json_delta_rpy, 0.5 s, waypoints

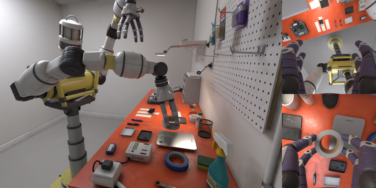R 936 18 950, 25 11 -96, 38 -92 0, 92, tips 30 -59 234, 29 59 234, -29 59 234, -29 -59 234. L 535 200 1498, 0 0 -100, -7 -100 0, 202, tips 29 117 235, 29 -117 234, -29 -117 234, -29 117 234. Camera 1146 -841 1333, -44 87 -24, 89 45 0

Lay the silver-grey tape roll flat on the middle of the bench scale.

{"right": {"position": {"x": 63.4, "y": -70.1, "z": -9.9}, "rotation": {"roll": 0.0, "pitch": -0.5, "yaw": -5.8}, "grip": 0.38, "thumb": {"thumb_x": -0.3, "thumb_y": 16.7, "thumb_z": -2.5}, "index": {"index_x": 0.0, "index_y": -24.7, "index_z": -4.5}, "middle": {"middle_x": 0.0, "middle_y": -25.8, "middle_z": -4.7}, "ring": {"ring_x": 0.0, "ring_y": 26.0, "ring_z": -4.7}}, "left": {"position": {"x": -0.4, "y": 0.4, "z": 0.3}}}
